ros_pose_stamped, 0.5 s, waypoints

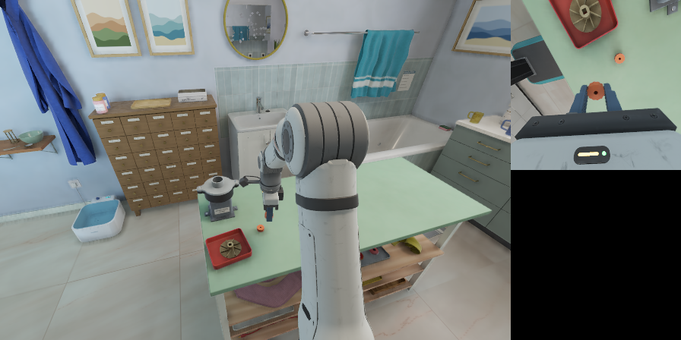R 558 -36 993, -1 0 -100, 98 -17 -1, 29. Camera 10 131 1565, 81 -17 -55, -21 -98 0
pose: {position: {x: 0.5580, y: -0.0365, z: 0.9925}, orientation: {x: -0.766, y: -0.643, z: 0.005, w: 0.001}}
gripper: {position: 0.0287}

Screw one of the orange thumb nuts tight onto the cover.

pose: {position: {x: 0.5583, y: -0.0365, z: 1.0163}, orientation: {x: -0.767, y: -0.642, z: 0.004, w: 0.000}}
gripper: {position: 0.0000}
